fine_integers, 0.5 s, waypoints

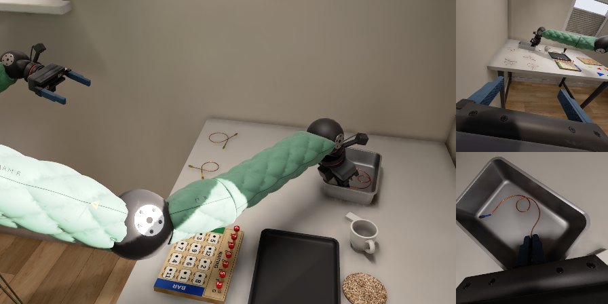R 1099 -291 21, 47 1 -88, 2 -100 0, 5. L 528 293 181, 65 -71 -27, -74 -67 -4, 110. Camera 413 -907 719, 39 73 -56, 88 -47 0
109908,-29115,2144,-30466,-253,-7577,458,52845,29290,18125,19900,-9163,15369,11000

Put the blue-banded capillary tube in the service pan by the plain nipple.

109864,-29201,3059,-30460,-241,-7577,1958,52878,29301,18106,19897,-9173,15379,11000
